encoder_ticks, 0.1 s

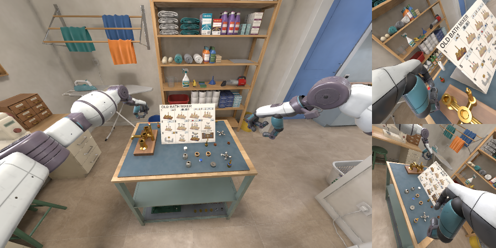R joints 99 96 -84 127 92 -58 2, 482 -416 343, 0 0 -100, 87 49 0, 14, tips 24 35 133, 26 83 135, 9 55 93. L joints 83 25 -65 51 77 -59 -16, 945 156 207, -1 0 -100, -80 59 1, 5, tips 25 -40 133, 27 -75 135, 9 -55 79. Torso joints 560. Base. Camera 125 -16 706, 79 -15 -59, -18 -98 0
3169,3138,1094,3494,3099,1391,2072,14,24,35,133,26,83,135,9,55,93,2988,2327,1303,2628,2930,1379,1864,5,25,-40,133,27,-75,135,9,-55,79,560,0,0,2048

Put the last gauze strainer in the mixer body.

3169,3138,1094,3494,3099,1391,2072,14,24,34,133,26,83,135,9,55,92,2955,2318,1297,2608,2925,1421,1846,0,25,-44,131,28,-71,133,9,-55,79,561,0,0,2048
